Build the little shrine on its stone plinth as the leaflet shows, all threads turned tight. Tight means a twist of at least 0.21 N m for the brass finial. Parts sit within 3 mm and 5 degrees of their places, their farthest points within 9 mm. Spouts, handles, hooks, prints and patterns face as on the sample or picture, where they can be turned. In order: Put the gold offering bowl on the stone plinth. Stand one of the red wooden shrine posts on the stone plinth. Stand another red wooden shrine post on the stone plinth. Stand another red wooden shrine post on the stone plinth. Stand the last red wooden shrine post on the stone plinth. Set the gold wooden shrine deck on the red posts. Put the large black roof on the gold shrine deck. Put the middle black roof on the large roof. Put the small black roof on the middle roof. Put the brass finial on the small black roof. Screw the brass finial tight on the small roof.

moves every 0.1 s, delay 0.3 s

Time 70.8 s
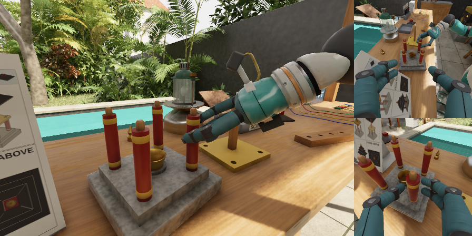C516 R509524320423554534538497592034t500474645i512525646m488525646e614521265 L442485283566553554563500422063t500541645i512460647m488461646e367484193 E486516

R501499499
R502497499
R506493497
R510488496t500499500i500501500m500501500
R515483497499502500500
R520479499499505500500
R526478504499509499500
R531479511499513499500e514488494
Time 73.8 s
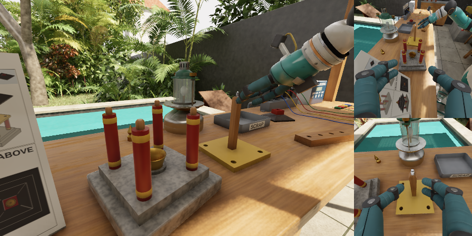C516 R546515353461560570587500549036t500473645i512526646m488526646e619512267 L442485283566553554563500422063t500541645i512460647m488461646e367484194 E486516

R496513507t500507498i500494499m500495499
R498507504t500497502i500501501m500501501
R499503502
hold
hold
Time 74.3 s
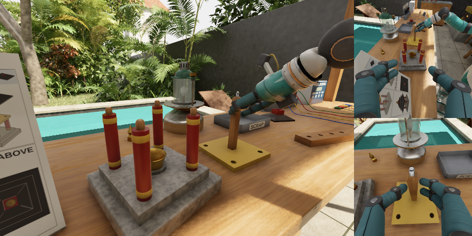C516 R542523358461559570587500549022t500481644i512520646m488520645e615516268 L442485283566553554563500422063t500541645i512460647m488461646e367484193 E486516

Rt500504500i500496500m500497500
Rt500506500m500496500
Ri500495500m500496500
Rt500506500i500495500m500496500
Rt500506500i500495500m500496500
Rt500500499i500499500m500496500
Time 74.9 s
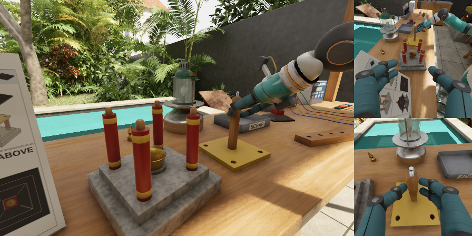C516 R542523359461559570587500549019t500482646i512518646m488519646e615516268 L442485283566553554563500422063t500541645i512460647m488461646e367484193 E486516

Rt500502499m500501500
Rt500511496i500492497m500495498
Rt500519492i500486495m500489496
Rt500524488i500482492m500483493
Rt500522489i500481492
hold
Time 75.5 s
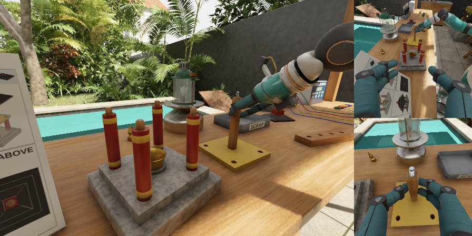C516 R542523359461560570587500549013t500486645i512516647m488516646e615516268 L442485283566553554563500422063t500541645i512460647m488461646e367484193 E486516

hold
R500499500
R500497500
R500492500
R499486500
R499477499500499500500
R498468498
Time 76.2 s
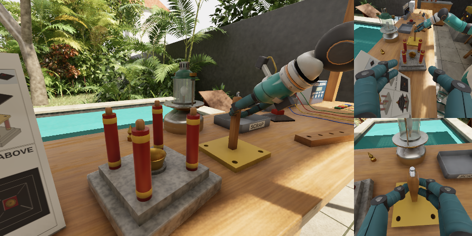C516 R542523359461560570587500549012t500486645i512515646m488516646e615515268 L442485283566553554563500422063t500541645i512460647m488461646e367484193 E486516

R495460496500498500500
R490455493500497500500e495480517
R485453489500496500500e492480519
R479454485500496500500
R475458482500496499500
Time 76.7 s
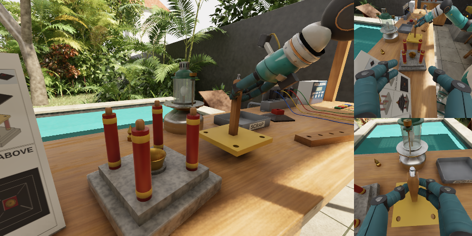C516 R541507357459560569586500551012t500486645i512515646m488516646e615507275 L442485283566553554563500422063t500541645i512460647m488461646e367484193 E486516

R471460480500496500500
R468464477500496500500
R466468476500496500500
R463472474500496500500e472484522
R462476473500496500500e468486521
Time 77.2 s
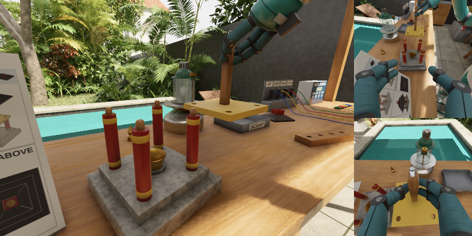C516 R528484348454560566582500557012t500486645i512515646m488516646e607495287 L442485283566553554563500422063t500541645i512460647m488461646e367484193 E486516

R460480472500496500500
R460485471500496500500
R459493471500495500500
R462501473500496500500
R468509477500496500500
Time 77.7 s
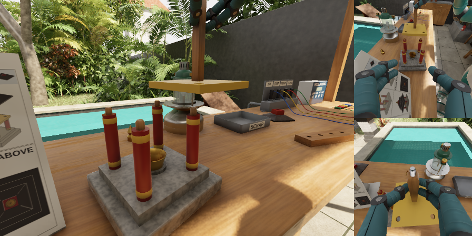C516 R507471333450560563578499563012t500486645i512515646m488516646e590486297 L442485283566553554563500422063t500541645i512460647m488461646e367484193 E486516

R476514482e481510503
R486513489500498501500
R494509495
R499504499500499500500
hold
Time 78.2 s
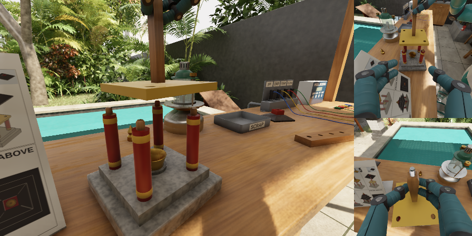C516 R490475321446560559574499568012t500486645i512515646m488516646e578487300 L442485283566553554563500422063t500541645i512460647m488461646e367484193 E486516

hold
hold
hold
R500500500
R500501499500501500500
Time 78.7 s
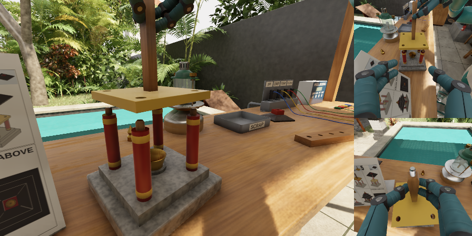C516 R489476321445560559573499568012t500486645i512515646m488516646e578488300 L442485283566553554563500422063t500541645i512460647m488461646e367484193 E486516

R499503499
R499504499500501500500
R500506499500501500500
R500508499500502500500
R500508499
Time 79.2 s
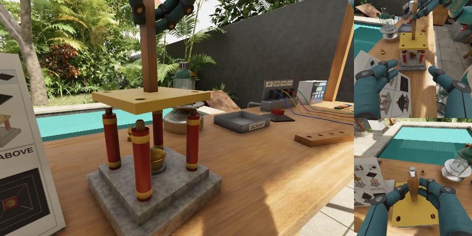C516 R489477320446560559574499568012t500486645i512515646m488516646e578489300 L442485283566553554563500422063t500541645i512460647m488461646e367484193 E486516

R500507499
R500507500
R500507500t500520490m500483493
R500507500
R501506500
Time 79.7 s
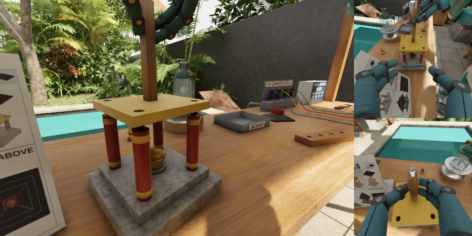C516 R489481320447560561575499566012t500486645i512515646m488516646e579491299 L442485283566553554563500422063t500541645i512460647m488461646e367484193 E486516

hold
R500502500
hold
hold
Rt500511496i500490497m500491497
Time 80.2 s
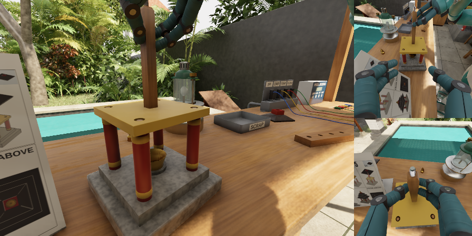C516 R489484320447560561575499566013t500486645i512516647m488516646e579493299 L442485283566553553563500422063t500541645i512460647m488461646e367484194 E486516

Rt500500501i500499500m500499500
Rt500498500i500501500m500501500
Rt500498500i500503500m500503500
Rt500497499i500504500m500504500
Rt500492500i500507500m500507500
Rt500492500i500505500m500505500
R500500500t500495500
hold
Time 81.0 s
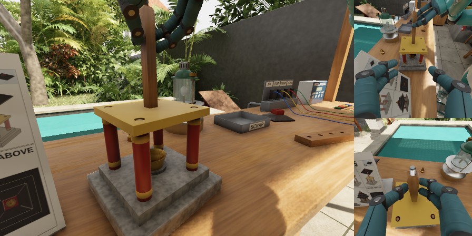C516 R489484320447560560575499566023t500481646i512521647m488521646e579493299 L442485283566553554563500422063t500541645i512460647m488461646e367484193 E486516

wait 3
R501498499 L498499499t500498500i500502500m500501500
R502496498 L495497497500498501500t500491499i500507499m500507500
R504491495 L486494491499496501500t500498500i500502500m500502500
R508485492500499500500 L476491485499493501500t500490499i500508499m500508499
R514478489500497501500 L465492479499490501500t500501500i500500501m500500501
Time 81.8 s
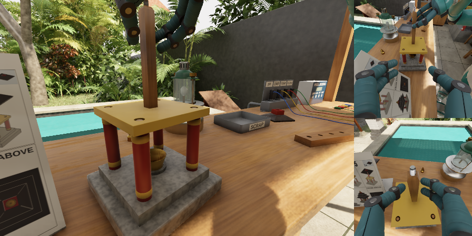C516 R489483320447560560575499566031t500476646i512523647m488524646e580492299 L441484282565553554564500423058t500538645i512463647m488462646e367484192 E486516

R521473487500494501500 L459494475499489501500i500499500
R532471488501490501500e527493494 L455497474498488501500m500498501
R540470490501486501500e536498489 L455500474498487502500i500499500m500499500
R546472493501484501500e541502484 L454502474498487502500
R550473495501483502500e540505480 L453503473498488502500
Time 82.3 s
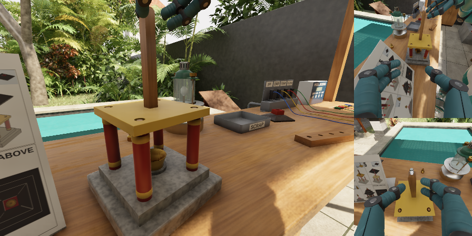C516 R499471314441558556569500573031t500476646i512523647m488524646e587487298 L422481271554555564577500436054t500536645i512465647m488465647e369490176 E486516

R552476497500483502500e535508480 L453504473498488501500
R552477498500483502500e527507483 L454505474498488501500
R552478499501483501500e528502481 L453507475498487502500
R551480500501483501500e529495480 L454508475498487502500
R546482500501485501500e528490480 L454508474498487502500
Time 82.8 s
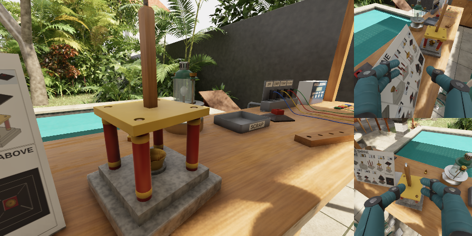C516 R523458311426556538546501589031t500476646i512523647m488524646e606490289 L399482258539558572588500453055t500537645i512464647m488464647e376501162 E486516

R537487501500488501500e520491486 L454510475498488502500
R524490500500492501500e513492491 L453510475499488502500
R511496501e508495494 L454512476498487501500
R503499500500499500500e504497496 L455513476498487501500
L455513476498487502500
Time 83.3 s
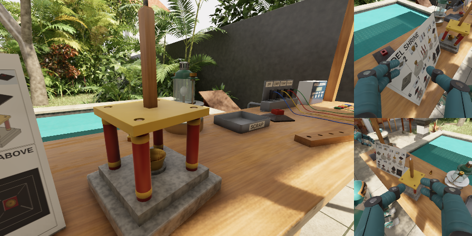C516 R547448310417553517520500598031t500476646i512523647m488524646e618486280 L371487243518561577597502476055t500537645i512464647m488464647e382506153 E486516

L455516476498487502500
R500501501 L455517477498487502500
L456518478499488501500
L457520478499488501500
L458522479498487502500
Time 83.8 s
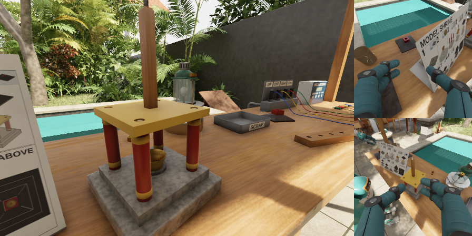C516 R548448310417553516519500598031t500476646i512523647m488524646e619486279 L349495232500564577600504497055t500537645i512464647m488464647e387509147 E486516

L458526480498487502500
L461529482498487502500
L463532484499487502500
L466536487499487502500
L472539490498488502500
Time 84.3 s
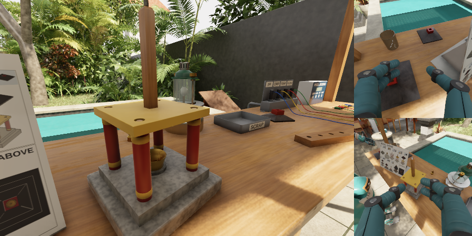C516 R548448310417553517519500598031t500476646i512523647m488524646e619486279 L325507220481566573598506520055t500537645i512464647m488464647e389511145 E486516

L479539494498489501500e508517506
L486534497499490501500
L492523500500493501500
L496513500
hold
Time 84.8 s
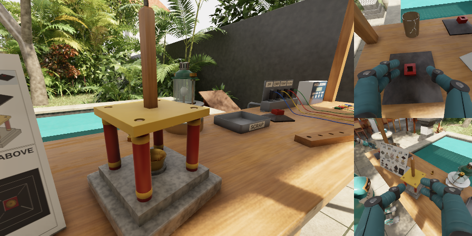C516 R548448310417553517519500598031t500476646i512523647m488524646e619486279 L310529214463567565590509542055t500537645i512464647m488464647e393519147 E486516

hold
hold
hold
hold
L500502501
L500504501
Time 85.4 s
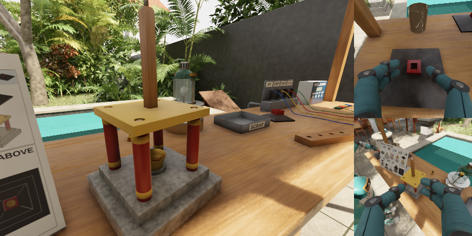C516 R548448310417553517519500598031t500476646i512523647m488524646e619486279 L309532214461567564589510544055t500537645i512464647m488464647e394520147 E486516

L498510503500499500500
L497515505
L496519508
L495520509
L494517508
L496512506
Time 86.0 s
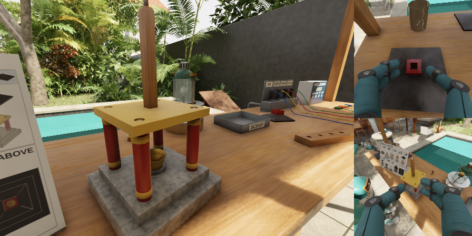C516 R548448310417553517519500598031t500476646i512523647m488524646e619486279 L308537216461567563589510545055t500537645i512464647m488464647e394522149 E486516

L498507503
L499503502
hold
hold
Lt500496501i500504500m500505500
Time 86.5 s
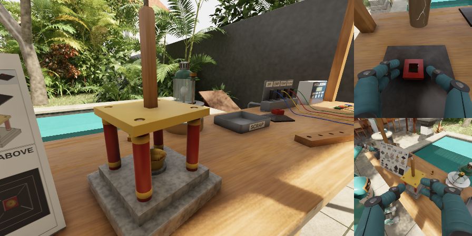C516 R548448310417553517519500598031t500476646i512523647m488524646e619486279 L306544219461567563589510545055t500537645i512464647m488464647e394524152 E486516

Lt500489501i500512500m500512500
Lt500488500i500512500m500512500
Lt500497499i500502499m500502499
Lt500492497i500505498m500506498
Lt500484495i500510497m500512496
Lt500479493i500515496m500517495
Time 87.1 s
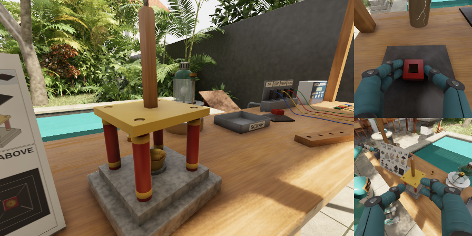C516 R548448310417553517519500598031t500476646i512523647m488524646e619486279 L306544219461567563589510545037t500528646i512474647m488474647e394524152 E486516

hold
Lt500479492i500514496m500519494
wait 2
E498492
E493471
E487448
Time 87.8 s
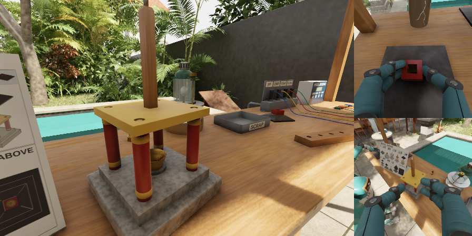C516 R548448310417553517519500598031t500476646i512523647m488524646e619486279 L306544219460567563589510545032t500525645i512477645m488474646e394524152 E486516

E484437
E487447
hold
hold
hold
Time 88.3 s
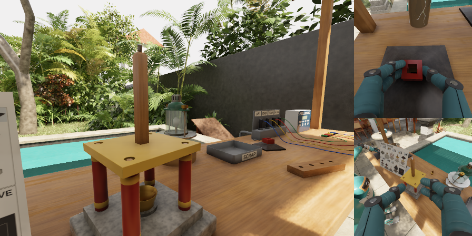C501 R543454313416553511513500599031t500476646i512523647m488524646e616492287 L306550207457567561586510550032t500525645i512477645m488474646e399529146 E482502

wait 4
L500499500
L500497500
L500492500e497499502
L500485501500501500500
L499475506500503500500
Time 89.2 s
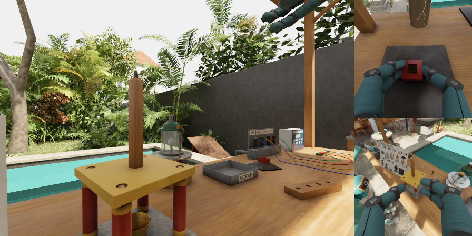C500 R542455313416553511513500599031t500476646i512523647m488524646e616492288 L307550206456567560586510551032t500525645i512477645m488474646e399530145 E482500

L498465510500505500500
L497458516500507500500
L497454522500509500500e475475512
L499453527500511500500e473473517
L501452530500512500500e475471517
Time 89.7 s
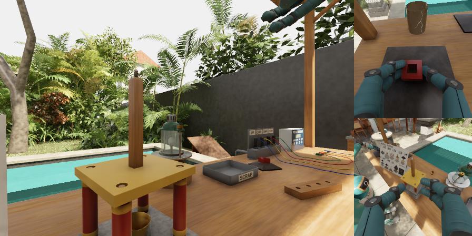C500 R542454313416553511513500599031t500476646i512523647m488524646e616492288 L306538209460567563588510546032t500525645i512477645m488474646e393522146 E482500

L503453531500511500500e476469518
L506454532500511500500e478469520
L509454533500511501500e480469521
L512458534500511500500e483470521
L514460535500510500500e486472521
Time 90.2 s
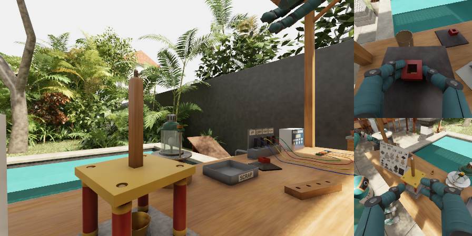C500 R542454313416553511513500599031t500476646i512523647m488524646e616492288 L306513225473567569596510528032t500525645i512477645m488474646e380507156 E482500

L517460536500510500500
L520462537500510500500
L523464537501510500500
L525466537501509500500
R500500500 L527468536500509500500
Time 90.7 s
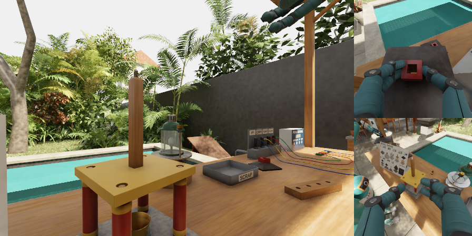C500 R542454313416553511513500599031t500476646i512523647m488524646e616492288 L315489246489567573599510506032t500525645i512477645m488474646e372491167 E482500

L529470537500509500500
L531472537501509500500e497477521
L533474537501509500500e498481523
L535476536501509500500e498483525
L537478536501508500500
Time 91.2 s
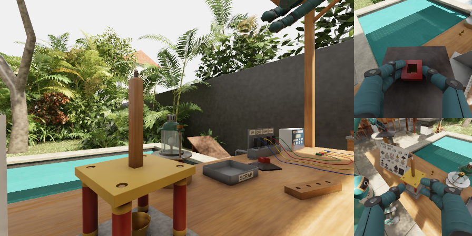C500 R542454313416553511513500599031t500476646i512523647m488524646e616492288 L330472266501567574599510489032t500525645i512477645m488474646e370477177 E482500

L538480536500508500500
L538481535500508500500
L540482535501508500500
L541484534501507500500
L543485533501507500500
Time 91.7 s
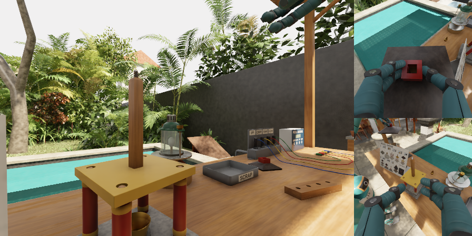C500 R542454313416553511513500599031t500476646i512523647m488524646e616492288 L348462284512567573596510476032t500525645i512477645m488474646e370470192 E482500

L543487532501507500500
L544488532500507499500
L545490531500507499500
L546491530501507500500e511499535
L547493529501506500500
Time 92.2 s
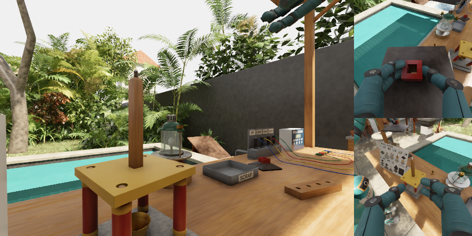C500 R542454313416553511513500599031t500476646i512523647m488524646e616492288 L371454302521567571592510463032t500525645i512477645m488474646e372468211 E482500

L547494528500506500500
L548494526500506500500
L549496525501505500500
L551498524501505499500
L551499523500505499500
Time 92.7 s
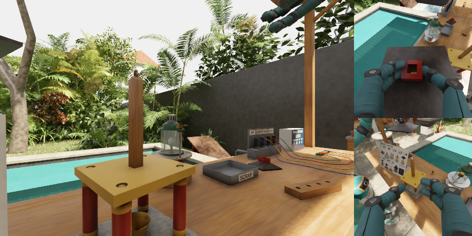C500 R542454313416553511513500599031t500476646i512523647m488524646e616492288 L397450318530567568587510452032t500525644i512477645m488474646e380466229 E482500

L551499521500505500500
L552500519500505500500
L553502516500504500500
L553504514500504500500e522501524
L554504510501504500500e522503522
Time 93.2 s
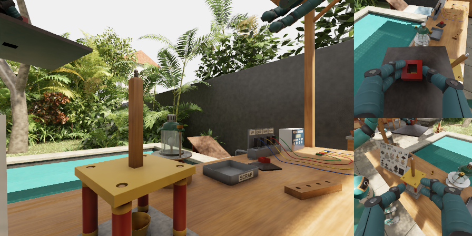C500 R542454313416553511513500599031t500476646i512523647m488524646e616492288 L425449330536567565582510444032t500525644i512477645m488474646e390464243 E482500

L554506506501504499500
L554506500501504499500
L553510494500503500500
L551511485500503500500
L545511477500503500500
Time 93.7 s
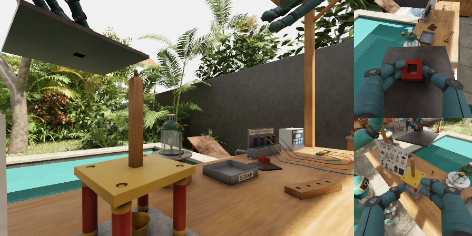C500 R542454313416553511513500599031t500476646i512523647m488524646e615492288 L454452335541566563578510438032t500525644i512477645m488474646e401464254 E482500

L536511471500503500500
L528510469
L516507477499501500500
L508503486
hold
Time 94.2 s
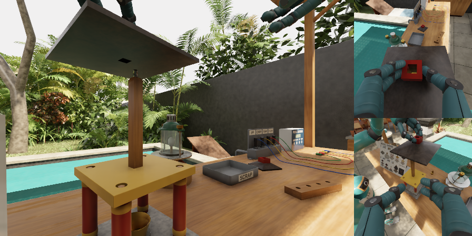C500 R542454313416553511513500599031t500476646i512523647m488524646e615492288 L478458325544566561575511435032t500525644i512477645m488474646e404467257 E482500

L501500498500501500500
hold
hold
hold
L500500500
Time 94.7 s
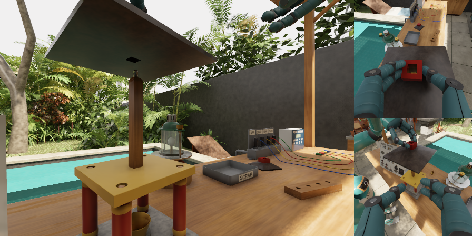C500 R542454313416553511513500599031t500476646i512523647m488524646e615492288 L482459319544567560574510434032t500525644i512477645m488474646e404467257 E482500

L500501500
L501504500501499500500
L502507500502499500500
L502510500502500500500
L502511500502500500500
L501513500e499512500
L500514500
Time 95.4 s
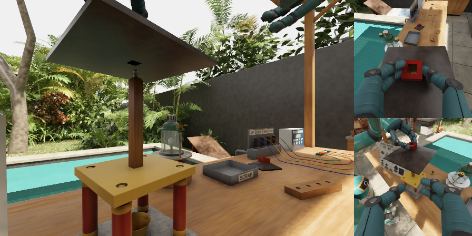C500 R542454313416553511513500599031t500476646i512523647m488524646e615492288 L482462319544566561575512434032t500525644i512477645m488474646e403469256 E482500

L500516500
L500519500
L500525500
L500529500
L499531500
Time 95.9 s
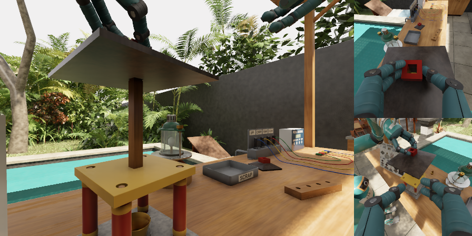C500 R542454313416553511513500599031t500476646i512523647m488524646e615492288 L483470320544565562575512435032t500525644i512477645m488474646e402476256 E482500

L500532500
L500533500
L500533500
L500532500
L500531500
